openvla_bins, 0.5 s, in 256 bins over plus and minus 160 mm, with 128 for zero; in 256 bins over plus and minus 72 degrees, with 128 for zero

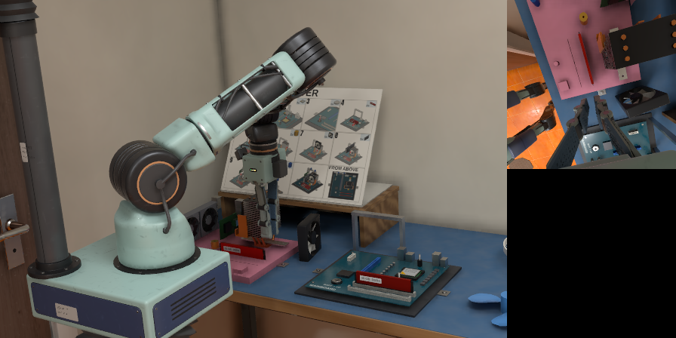R 37 136 1887, 7 96 26, 55 -26 79, 15. Base. Camera 726, -8 -96 -27

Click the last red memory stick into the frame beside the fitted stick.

79 133 174 128 128 128 28 128 128 128
